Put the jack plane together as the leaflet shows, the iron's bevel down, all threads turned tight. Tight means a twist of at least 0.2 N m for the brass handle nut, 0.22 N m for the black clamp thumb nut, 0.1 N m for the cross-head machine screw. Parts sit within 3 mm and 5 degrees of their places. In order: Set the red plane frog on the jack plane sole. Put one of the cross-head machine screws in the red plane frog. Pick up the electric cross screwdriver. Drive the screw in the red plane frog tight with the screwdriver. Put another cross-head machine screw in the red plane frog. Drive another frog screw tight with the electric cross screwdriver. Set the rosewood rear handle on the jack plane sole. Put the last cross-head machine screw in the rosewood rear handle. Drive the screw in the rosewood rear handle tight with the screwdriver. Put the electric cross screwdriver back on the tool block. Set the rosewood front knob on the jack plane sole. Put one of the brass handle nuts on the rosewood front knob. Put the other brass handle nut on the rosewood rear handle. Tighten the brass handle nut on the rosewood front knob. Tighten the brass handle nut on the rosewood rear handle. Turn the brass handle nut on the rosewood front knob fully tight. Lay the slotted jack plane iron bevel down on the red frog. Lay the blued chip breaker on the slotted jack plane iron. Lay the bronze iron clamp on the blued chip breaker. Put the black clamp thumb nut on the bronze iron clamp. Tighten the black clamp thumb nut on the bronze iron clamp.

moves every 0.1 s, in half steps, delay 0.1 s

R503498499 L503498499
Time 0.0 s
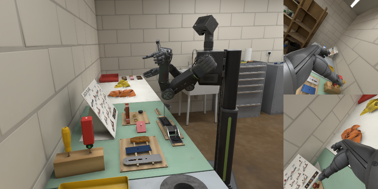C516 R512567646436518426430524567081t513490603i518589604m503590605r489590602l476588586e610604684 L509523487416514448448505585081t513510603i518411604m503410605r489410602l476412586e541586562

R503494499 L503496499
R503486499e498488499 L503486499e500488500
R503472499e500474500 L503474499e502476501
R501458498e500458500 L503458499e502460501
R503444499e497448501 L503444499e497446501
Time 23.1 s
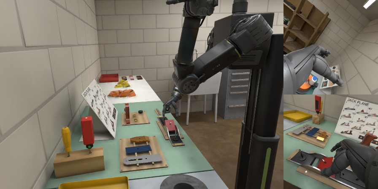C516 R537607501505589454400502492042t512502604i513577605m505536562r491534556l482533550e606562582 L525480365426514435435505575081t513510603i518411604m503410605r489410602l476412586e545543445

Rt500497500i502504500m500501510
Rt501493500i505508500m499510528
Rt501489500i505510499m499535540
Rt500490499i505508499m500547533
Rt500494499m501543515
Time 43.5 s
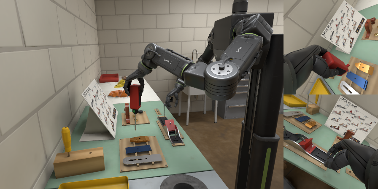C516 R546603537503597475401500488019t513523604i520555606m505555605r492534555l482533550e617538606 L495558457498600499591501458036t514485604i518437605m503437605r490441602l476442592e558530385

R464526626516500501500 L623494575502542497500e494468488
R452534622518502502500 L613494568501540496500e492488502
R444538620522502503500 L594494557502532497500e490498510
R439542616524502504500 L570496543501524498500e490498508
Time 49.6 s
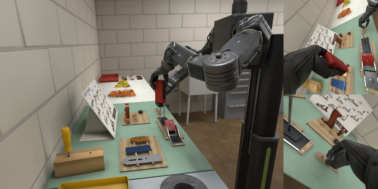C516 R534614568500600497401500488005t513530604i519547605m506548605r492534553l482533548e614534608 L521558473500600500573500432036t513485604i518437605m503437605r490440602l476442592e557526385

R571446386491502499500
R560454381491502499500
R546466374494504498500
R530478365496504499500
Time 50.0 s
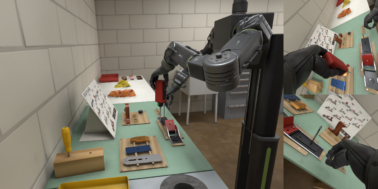C516 R544606550501600493401500489005t513530604i519547605m506548605r492534553l482533548e618538606 L521558473500600500573500432036t513485604i518437605m503437605r490440602l476442592e557526385

R513490361498506499500 Lt501457481m501515495r500505499
R498502358500508500500e470612399
R482512361500510500500
R467524368502510501500
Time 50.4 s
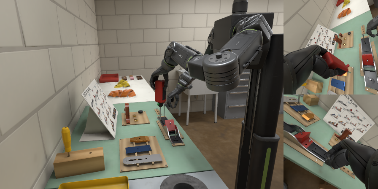C516 R546604528501600492400500492005t513530604i519547605m506548605r492534553l482533548e614555592 L521558473500600500573500432036t511485604i518437605m504437605r489440602l476442592e556526385

R462534386502508501500
R465544413502506501500
R478550444502504501500 Lt506457481
R490554472
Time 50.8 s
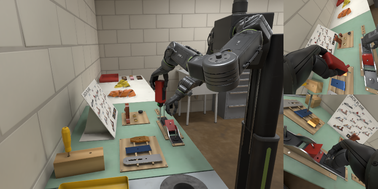C516 R540610511500600493400500497005t513530604i519547605m506548605r492534553l482533548e609566575 L521558473500600500573500432035t510485604i518438605m504437605r489439602l476442592e556526385

R498548489
R501536498
R502524501
hold
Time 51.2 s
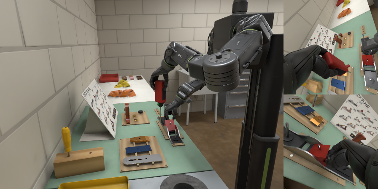C516 R539618508500600493400500498005t513530604i519547605m506548605r492534553l482533548e609567572 L521558473500600500573500432036t511485604i518437605m504437605r489440602l476442592e557526385

hold
hold
hold
Lt507457481r501507499
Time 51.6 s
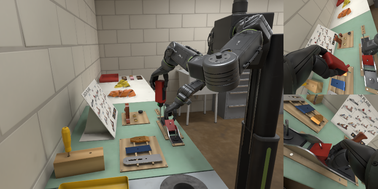C516 R539619508500600493400500498005t513530604i519547605m506548605r492534553l482533548e609567572 L521558473500600500573500432036t511485604i518437605m504437605r489440602l476442592e557526385

hold
hold
hold
hold
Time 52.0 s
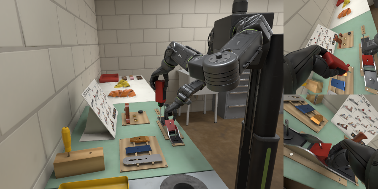C516 R539619508500600493400500498005t513530604i519547605m506548605r492534553l482533548e609567572 L521558473500600500573500432036t514486605i518437605m504437605r489441602l476442592e557526385

R501498503
hold
hold
hold
hold
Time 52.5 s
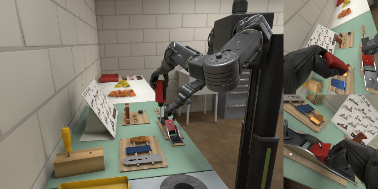C516 R539619509500600493400500498005t513530604i519547605m506548605r492534553l482533548e609567573 L521558473500600500573500432036t514486605i518437605m504437605r489441602l476442592e557526385

hold
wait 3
R504502501500502500500
R504504501 Lt503457480r501506498
R503508499
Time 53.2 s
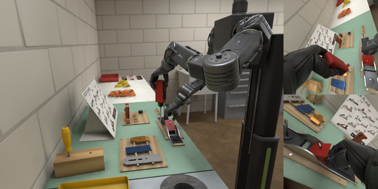C516 R539619509500600493400500498005t513530604i519547605m506548605r492534553l482533548e609567572 L521558473500600500573500432036t514486605i518437605m504437605r489441602l476442592e557526385

R502510501
R502510501
R502510501
R502510501
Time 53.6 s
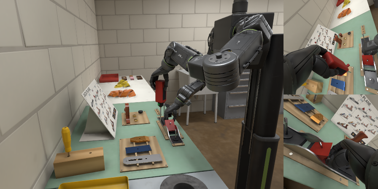C516 R539620509500600493400500498005t513530604i519547605m506548605r492534553l482533548e609567572 L521558473500600500573500432035t514485604i518437605m504437605r490441602l476442592e557526385

R502508501
R502506501
R503504499
hold
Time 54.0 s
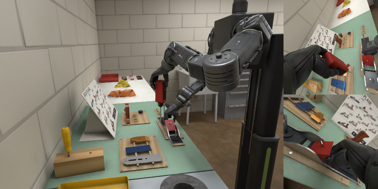C516 R539622509500600493400500498005t513530604i519547605m506548605r492534553l482533548e609568571 L521558473500600500573500432035t514485604i518437605m504437605r490441602l476442592e557526385

hold
Rt499502500i500498500
Lt502457481
hold
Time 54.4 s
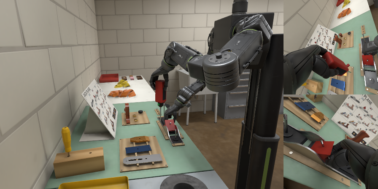C516 R539622509500600493400500498005t512530604i520548606m506548605r492534553l482533548e610568571 L521558473500600500573500432035t514485604i518437605m504437605r490441602l476442592e557526385

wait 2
R503498502t500501500i500499500m500499500
R503496502t501500500i500501500m500499500
Rt500499500m500501500
Rt500498500i500502500m500502500
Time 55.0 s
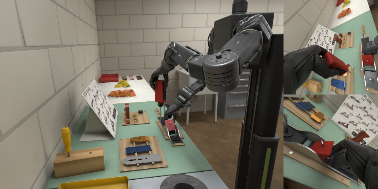C516 R539622509500600493400500498006t512530604i520549606m506549605r492534553l482533548e610568571 L521558473500600500573500432035t513485604i518437605m504437605r490441602l476442592e557526385

R502498501t500497500i500502500m500503500
R502498501t500496500i500503500m500503500
R502492501i500503500e492498504
R502484501i500504500r500500501l500500501e491496506
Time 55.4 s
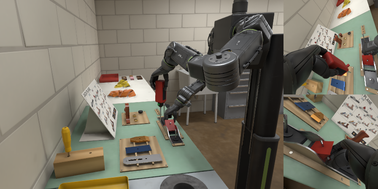C516 R539622509500600493400500498012t512527604i520552606m506552605r492534553l482533548e609568572 L521558473500600500573500432035t513485604i518437605m504437605r490441602l476442592e557526385

R502466501i500502499m500501500r500500502e490494510
R504448501
R508430506497498501500m500501500l500500501
R517420514496494499500r500500501 L505498503
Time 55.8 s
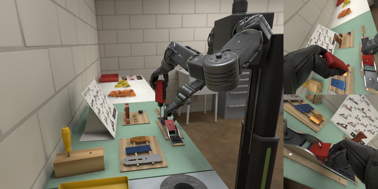C516 R539616509500600493400500498015t512526604i520554605m506553605r492534554l482533549e609567574 L521558473500600500573500432035t513485604i518437605m504437605r490441602l476442592e557526385

R533424533488486499500l501500501 L509498516e486494510
R551436552482476498500 L515500535e472490522
R561452571478468497500 L524502567e449486550
R558462586475462495500 L536504600e428478577
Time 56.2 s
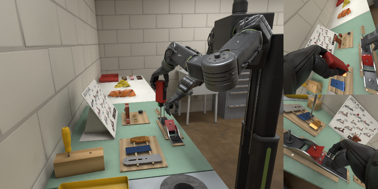C516 R544605514501599487400500490015t512526604i520554605m506553605r492534555l482533550e612559587 L522558475500600500573500432035t513485604i518437605m504437605r490441602l476442592e553525387

R545474597476460493500 L541508623e413470605
R531482604476458493500 L545510633e410462623
R517490602478462492500 L541518623e422458621
R510492592480468494500 L538524604e440464612
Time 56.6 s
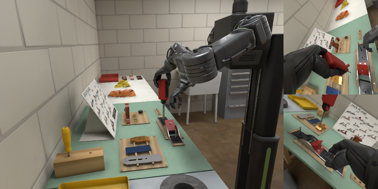C516 R552601528509597476405501468016t512526604i520554605m506553605r492534555l482533550e614538606 L528560495500600500573500432035t513485604i518437605m504437605r490441602l476442592e540520405

R504492571486478495500 L531538575e460472586
R502494550489486498500 L522546549
R502496528 L513552523
L507552507
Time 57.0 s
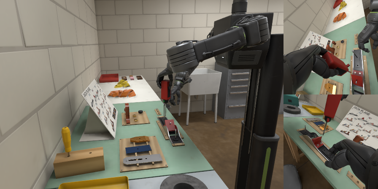C516 R552600539515594470410500456016t512526604i520554605m506553605r492534555l482533550e613526612 L532567507500600500573500432035t513485604i518437605m504437605r490441602l476442592e535518417

R502498504500498500500 L504542501
L501530498
hold
hold
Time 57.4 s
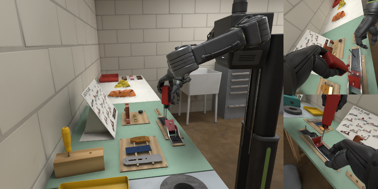C516 R552600540515594469411500455016t512526604i520554605m506553605r492534555l482533550e613525612 L532574508500600500573500432035t513485604i518437605m504437605r490441602l476442592e536522417

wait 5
L504498498
hold
R502498494
hold
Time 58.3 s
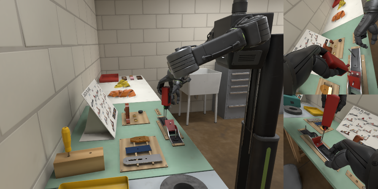C516 R552600540515594469411500455016t512526604i520554605m506553605r492534555l482533550e613525612 L532575508500600500573500432035t513485604i518437605m504437605r490441602l476442592e536522417

hold
hold
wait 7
L501500496
L501504496
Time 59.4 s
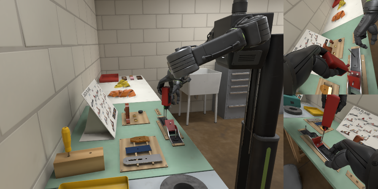C516 R552600540515594469411500455016t512526604i520554605m506553605r492534555l482533550e613526612 L532575508500600500573500432035t513485604i518437605m504437605r490441602l476442592e536522417

L501508496499500497500
L501512496
L501514496501500496500
L501514496501500498500
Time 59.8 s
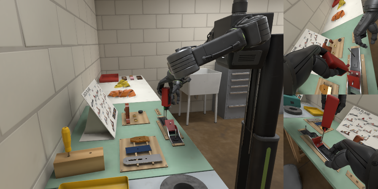C516 R552600540515594470411500455016t512526604i520554605m506553605r492534555l482533550e613526612 L532576508501600500573499432035t513485604i518437605m504437605r490441602l476442592e536523417

L501510498
L501508498
L501508498
L502506497
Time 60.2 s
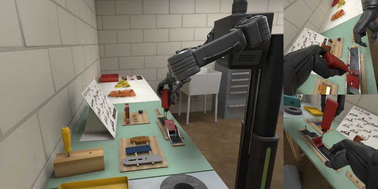C516 R552600540515594470411500455016t512526604i520554605m506553605r492534555l482533550e613526612 L532578508502600500573499432035t513485604i518437605m504437605r490441602l476442592e537524417

L502506497
hold
R501500498
L502506497
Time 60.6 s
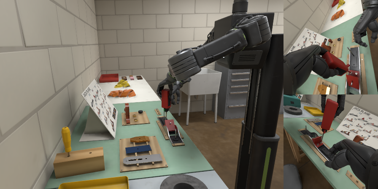C516 R552600540515594470411500455016t512526604i520554605m506553605r492534555l482533550e612526612 L532578508502600500573499432035t513485604i518437605m504437605r490441602l476442592e537524417

hold
L502506497
hold
hold
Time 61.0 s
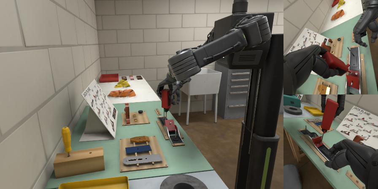C516 R552600540515594470411500455016t512526604i520554605m506553605r492534555l482533550e612526612 L532579508502600500573499432035t513485604i518437605m504437605r490441602l476442592e537524417

L502506497
hold
hold
L502506497
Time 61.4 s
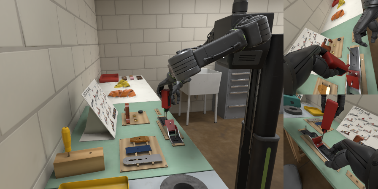C516 R552600540515594470411500455016t512526604i520554605m506553605r492534555l482533550e612526612 L532579508502600500573499432035t513485604i518437605m504437605r490441602l476442592e537524417

hold
hold
L502506497
hold
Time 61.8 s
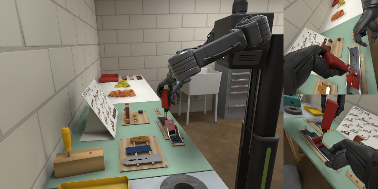C516 R552600540515594470411500455016t512526604i520554605m506553605r492534555l482533550e612526612 L532579508502600500573499432035t513485604i518437605m504437605r490441602l476442592e537525417

hold
L502506497
hold
hold
